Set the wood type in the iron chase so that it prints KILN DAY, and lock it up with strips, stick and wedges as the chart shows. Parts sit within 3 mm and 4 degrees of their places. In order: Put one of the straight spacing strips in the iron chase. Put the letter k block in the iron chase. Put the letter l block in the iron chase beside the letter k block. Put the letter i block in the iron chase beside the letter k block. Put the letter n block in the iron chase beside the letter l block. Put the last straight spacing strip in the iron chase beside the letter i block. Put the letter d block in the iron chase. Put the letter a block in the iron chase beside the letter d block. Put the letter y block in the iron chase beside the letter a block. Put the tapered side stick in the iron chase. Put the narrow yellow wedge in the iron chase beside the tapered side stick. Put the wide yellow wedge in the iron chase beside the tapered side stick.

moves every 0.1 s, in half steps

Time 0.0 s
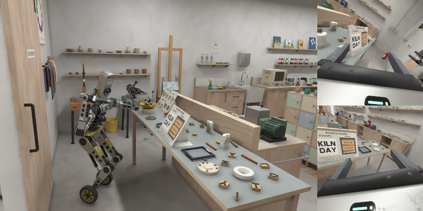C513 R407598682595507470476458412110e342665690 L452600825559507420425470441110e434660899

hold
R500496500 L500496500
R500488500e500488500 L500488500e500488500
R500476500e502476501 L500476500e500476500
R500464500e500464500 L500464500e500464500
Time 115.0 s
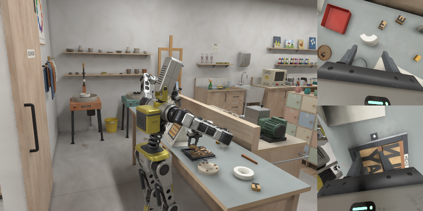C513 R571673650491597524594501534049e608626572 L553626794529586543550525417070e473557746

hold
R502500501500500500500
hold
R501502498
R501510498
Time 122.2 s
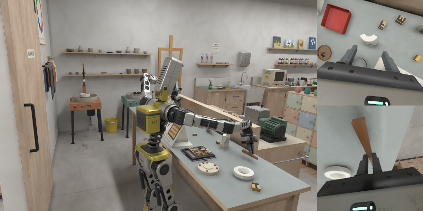C513 R673673617516593468591498541013e614612584 L553626794529586543550525417070e473557746

R422470518522496490500
R405478522524498491500
R398484523522498490500
R395490522518498493500
R395492520516500494500
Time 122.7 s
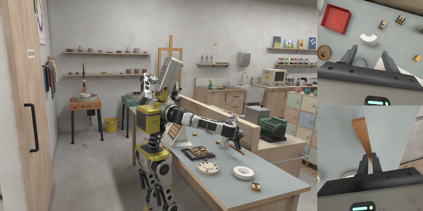C513 R649667623527595486589481541013e609611563 L553626794529586543550525417070e473557746

R394494519512500497500
R394494517510500498500
R393496515
R391500514
R391502514
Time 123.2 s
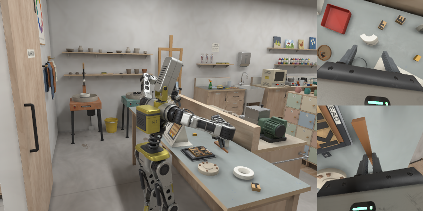C513 R621666627529595493588476540013e606612559 L553626794529586543550525417070e473557746

R392504512496502505500
R391504509493504506500e520514550
R389506509489504506500e526516566
R390508507485502509500e528510582
R391512505482502512500e527500599
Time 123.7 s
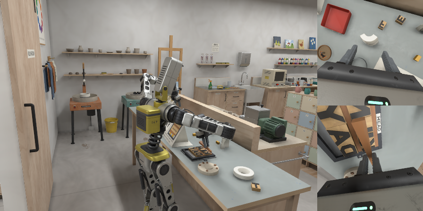C513 R592667629525596486590483539013e611615573 L553626794529586543550525417070e473557746

R394514504480504511500e525486613
R402518501480504511500e516484614
R416520498480504511500e505488603
R442522499483504510500e500492574
R465522500488504508500e499490548
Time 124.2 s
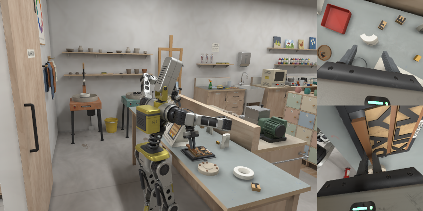C513 R569672629516593468592497538013e615613600 L553626794529586543550525417070e473557746

R487516501e498496521
Re500496504
R500500500
hold
R500502500498500499500
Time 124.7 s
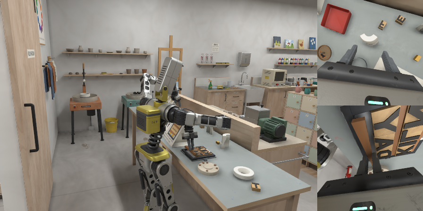C513 R567674629514593466593500537013e614612602 L553626794529586543550525417070e473557746

R500508500486500496500e497496531
R503516499476502494500e491490555
R501518503483502495500e490492548
R496518505e494492530
R497518503507500503500e501486503
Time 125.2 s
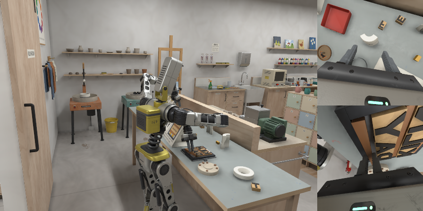C513 R567678629517588455593501536013e613610612 L553626794529586543550525417070e473557746

R500518500515500506500e508486477
R501514498517500507500
R501510498514500504500
hold
R498502499502500501500
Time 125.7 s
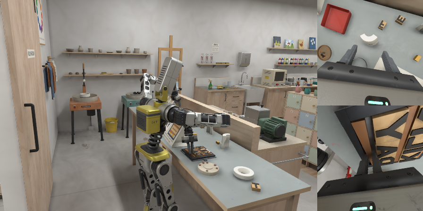C513 R567681629513593465593501537013e614608606 L553626794529586543550525417070e473557746

hold
hold
R500500500500500500510
R500500500500500500503
R500488500
R501466498
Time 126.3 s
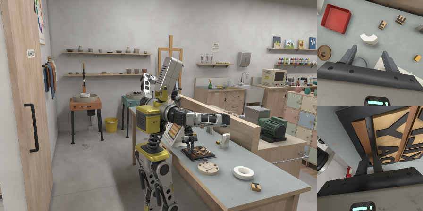C513 R567680629513593465593501537016e614608606 L553626794529586543550525417070e473557746

R507458503505502498500
R517466512512508497500
R525476522520512494540
R536482529527516492540
R541484535530520491539
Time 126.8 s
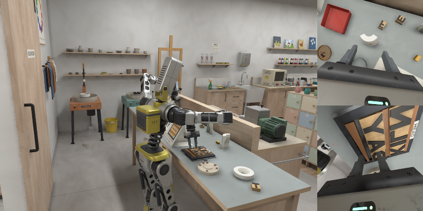C513 R572672633515596477596492529052e616602598 L553626794529586543550525417070e473557746

R545486537530522491500
R545486541527522492500
R544488543527522492500
R543490547527522492500
R543492547527524494500
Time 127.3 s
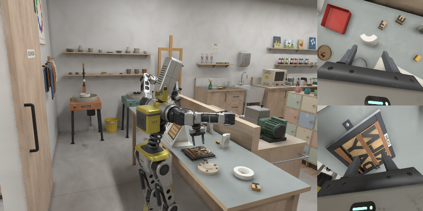C513 R584668644519598499598481505060e616600588 L553626794529586543550525417070e473557746

R541494551526526496500e500502489
R540496552526526496500e502502496
R540498554526526496500e503502503
R539500556524528495500e500510509 Le502502501
R539500556523530497500e500516515
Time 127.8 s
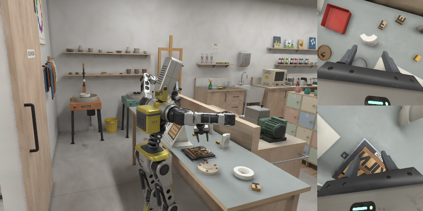C513 R595667659525596516595480476060e616601588 L553626794529586543550525417070e473557746

R536502557522530499500e501516518
R536506557520530498500e501512529
R538508558519530497500
R538506558518532499500
R540508554518532499500
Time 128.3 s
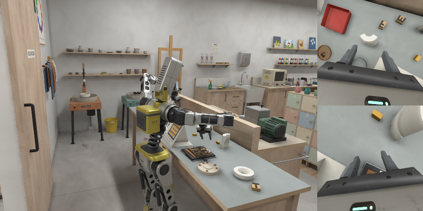C513 R605669674532591525583486447060e616605595 L553626794529586543550525417070e473557746

R540510552515532500500
R546508550515534500500
R547508547513534499500
R550510541513534499500
R554508537512534498500
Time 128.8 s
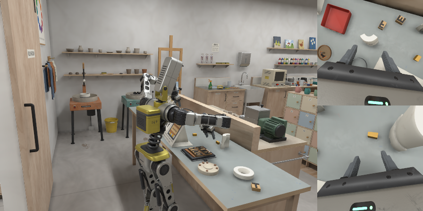C513 R617671687540588526563494422060e614611604 L553626794529586543550525417070e473557746

R558508532510536498500
R555508524509534495500e493506532
R549510517508530497500
R541510511506524496500
R527514508503518497500
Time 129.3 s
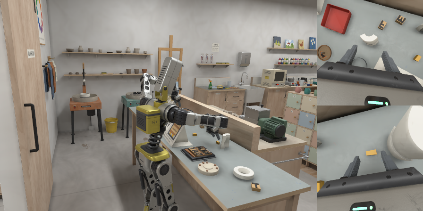C513 R631674693548585519538499407060e612613612 L553626794529586543550525417070e473557746

R514510504503510499500
hold
hold
hold
hold
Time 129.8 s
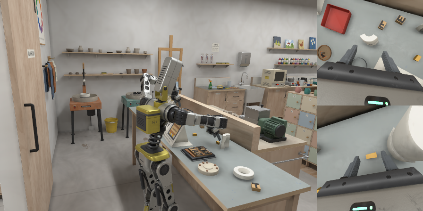C513 R632675693549585518533500406060e612614613 L553626794529586543550525417070e473557746

R506522501
R510540502499498497500
R510538502
R507522503
R504512502
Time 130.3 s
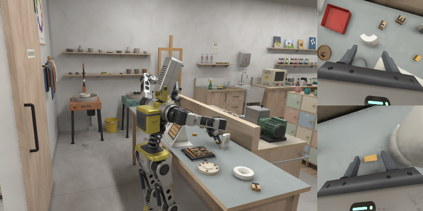C513 R634682694550585518534500406060e611618614 L553626794529586543550525417070e473557746

hold
hold
R500500500500500500460
R500498500500500500460
R500500500500500500460
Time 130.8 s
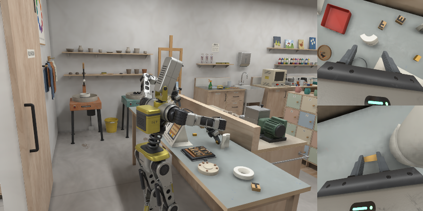C513 R634683694550585518534500406035e611618614 L553626794529586543550525417070e473557746

R500500500500500500490
R500494500500500500490
R500464500500500500490
R500438500
R500452500
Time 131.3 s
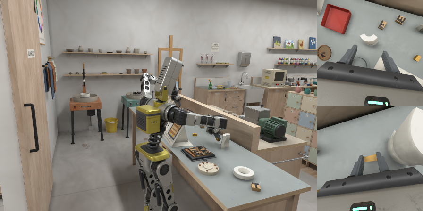C513 R634674694550584518534500406035e612615614 L553626794529586543550525417070e473557746

R500482500
hold
hold
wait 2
R480490496506494502500 L500478500
R461476490509486504500 L500454500
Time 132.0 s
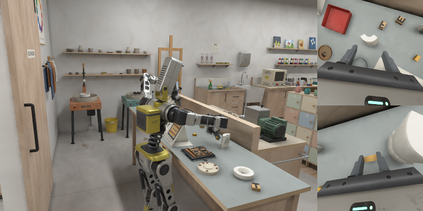C513 R633673694549585520536501407035e612614612 L553625794529586543550525417070e473556745

R450464478507482505500 L501432498
R446460470504482506500e512476453 L500428500
R450466465498484506500e510474456 L500432500
R459478463494486504500e506478470 L500444500
R477488477494492504500e504488482 L500466500
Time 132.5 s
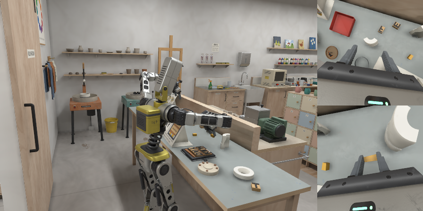C513 R620664686542586529550504413035e615608601 L553607794529586543550525417070e471553742

hold
hold
hold
hold
hold
B497500497
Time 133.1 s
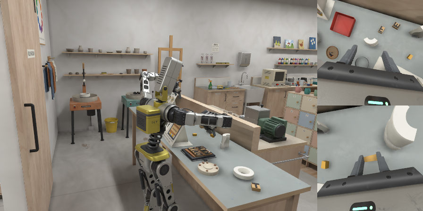C513 R619664685541587528550504414035e615608600 L553606794529586543550525417070e471553742

B488500487
B474501473
R498498495 L500496496 B461501459
B450502448
B443503440
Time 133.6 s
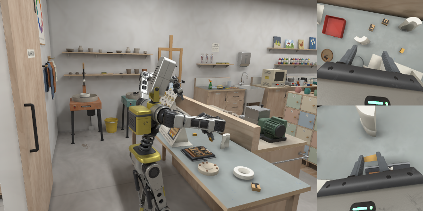C513 R612664663544587523540504409035e598608579 L558606779533586539540525412070e471553737

B438504435
R498498499 L498500499 B437504434
B438504436
B444503441
B452502449
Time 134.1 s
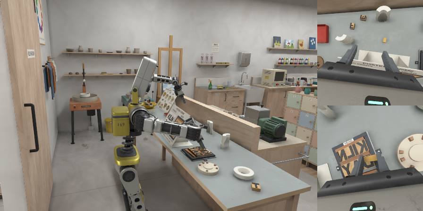C513 R584664618548587511516504401035e553608543 L562606743542586530517525405070e467552726

B463502460
L503502503 B475501473
R503502503 B488500487
R503502503 L500504504
R503502503
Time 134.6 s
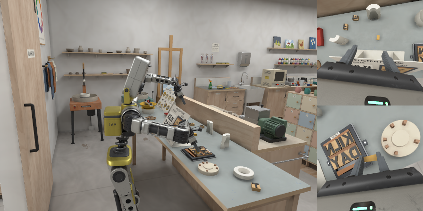C513 R575664608549587508509504401035e535608533 L561606735544586527510525404070e465553722

hold
L500498500
hold
hold
hold
R490508522501492498500
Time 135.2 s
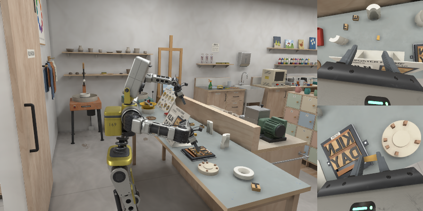C513 R575664608549587508509504401035e536608533 L561606735544586526510525404070e465553722

R482516547499482497500
R470524568498474495500
R463528575498470495500
R460526572498472495500
R465522561497476497500
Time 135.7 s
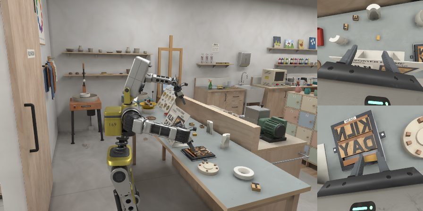C513 R567670624550585517531501405035e538612543 L561606735544586527510525404070e465553722

R475520542499480497500
R486520522500486500500
R494512508500494500500
Re501496503
hold
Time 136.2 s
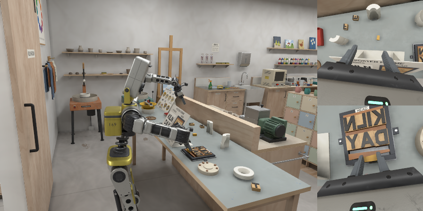C513 R564673630548585522540500409035e538614547 L561606735544586527510525404070e465553722

R500500500
R500504500
R500514500
R502524501
R511520505
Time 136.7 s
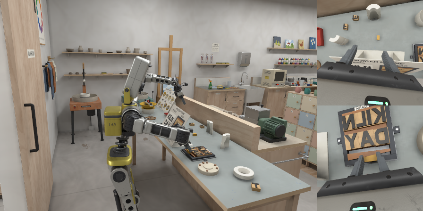C513 R564676630548585521540500408035e538615548 L561606735544586526510525404070e465552722

R523508508
R520500509
R509500504
R501508503
R497516503
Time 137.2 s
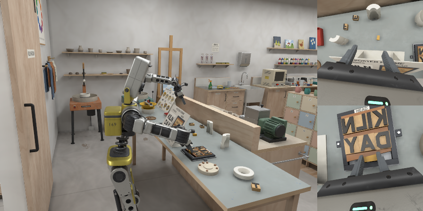C513 R567678632548585522540500408035e538616549 L561606735544586526510525404070e465552722

R493516512
R489510519
R485506529
R486502533
R487500529
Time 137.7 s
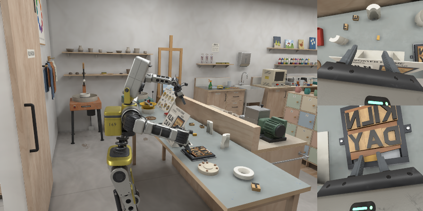C513 R564680638548585522540500408035e538619555 L561606735544586527510525404070e465552722

R490500522
R494500515
R495500511
R497500507
hold
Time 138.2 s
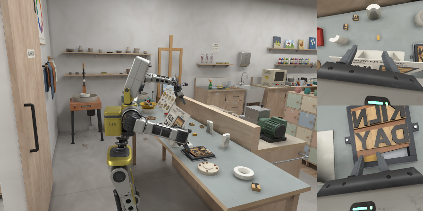C513 R563680642549585522540500408035e538619559 L561606735544586526510525404070e465552722

hold
hold
R500500500498500499510
R500500500498500499506
hold
hold
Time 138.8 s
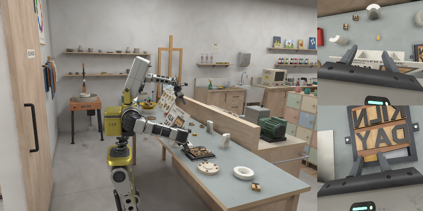C513 R563680642549585521540499409041e538619560 L561606735544586526510525404070e465552722

R501488498e504486502
R500466500
R512454503502496501529
R532462507502488501500
R554466511500480500500
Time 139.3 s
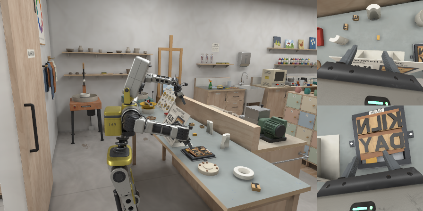C513 R566673642548585523544500410070e539614558 L561606735544586526510525404070e465553722

R565462515500476500500
R567460516500476500500
R561470511500480500500
R545480507500486500500
R521492502
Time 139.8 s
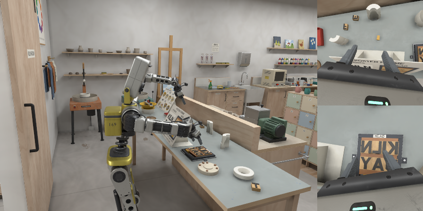C513 R581665645542585531560500420070e540609559 L561606735544586527510525404070e465553722

hold
R500500500
hold
hold
B504500503
B513500513
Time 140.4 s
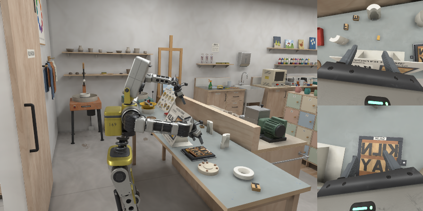C513 R583664647542585532561500421070e541609559 L561606736544586527511525404070e465553722

B526501526
R503504503500500500500 L503504503 B539501540
B550502551
L501502503 B557503559
B562504563
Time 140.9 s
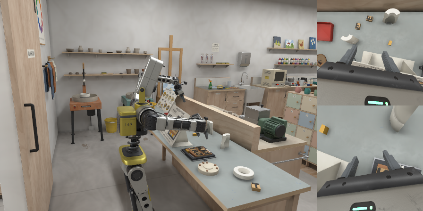C513 R598664676536585539574500432070e568609580 L561606760539586534527525407070e468553729

L498500504 B563504564
R499500502 B562503563
B556503558
B548503550
L499500497 B538502539
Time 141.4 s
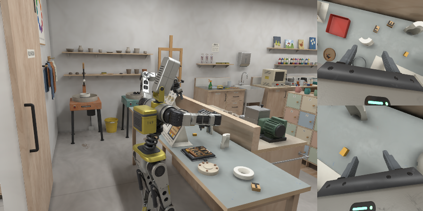C513 R610665715527585546586500449070e602609616 L556606789531586541546524415070e472553740

R499498497 B525501526
L502498496 B511500512
R501498494
hold
hold
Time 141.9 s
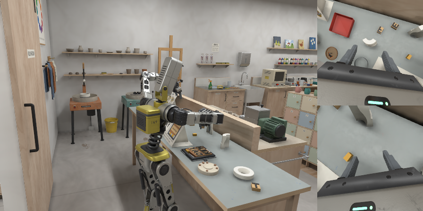C513 R611664720526585547588500452070e608609624 L555606793529586542549525416070e472553742

L502502501
hold
hold
R485504513502490501500
R472510529504478500490
